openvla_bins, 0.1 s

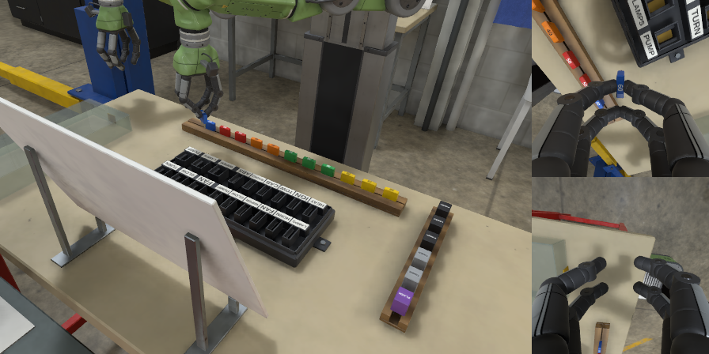R -398 -321 1106, -3 80 59, 39 -54 75, 32, tips 18 -24 146, 18 24 146, -18 24 146, -18 -24 146. L -151 -155 908, -4 80 60, -87 27 -42, 1, tips 18 8 145, 18 -9 146, -18 -4 145, -18 4 145. Base. Camera 530, 4 -80 -59

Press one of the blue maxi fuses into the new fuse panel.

128 128 128 128 128 128 66 128 128 128 128 128 128 128 128 128 128 128 128 135 138 114 127 144 141 0 128 128 128 128 128 128 128 128 128 128 128 128 128 128 128
